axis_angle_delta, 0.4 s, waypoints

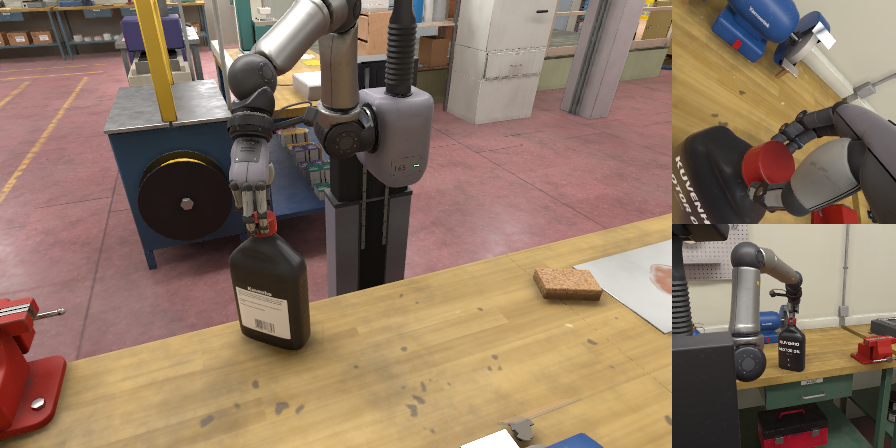R 438 -409 235, 0 0 -100, 93 -36 0, 36, tips 13 15 105, 20 62 105, 5 63 105, -8 36 47. Camera 969 -475 547, -81 27 -52, 33 94 -1

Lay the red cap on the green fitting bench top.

position: 0.0 -0.1 0.1; rotation: -0.01 0.00 1.00 29.9; gripper: 2.1; thumb: 0.0 0.9 -0.1; index: -0.1 -0.5 -0.1; middle: 0.0 -0.4 -0.1; ring: 0.0 -0.1 0.1
